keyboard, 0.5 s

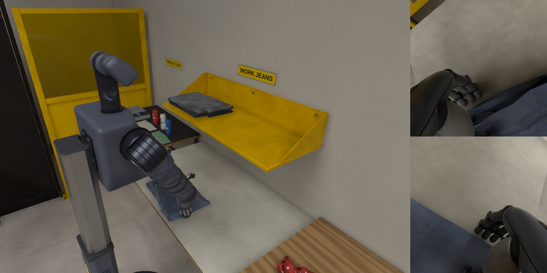R -107 1052 1138, -10 95 30, 54 31 -78, 52, tips 15 14 124, 21 81 125, 4 80 125, -12 81 121, -27 83 109. L -299 1051 1443, 26 94 -23, 54 -34 -77, 52, tips 15 -13 124, 21 -80 125, 4 -80 125, -12 -81 122, -28 -83 110. Base. Camera 1832, 0 45 89, 100 -1 0

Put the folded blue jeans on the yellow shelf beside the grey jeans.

R> a1 f4 w1 k1 l1 L> d1 f4 s1 i1 j1
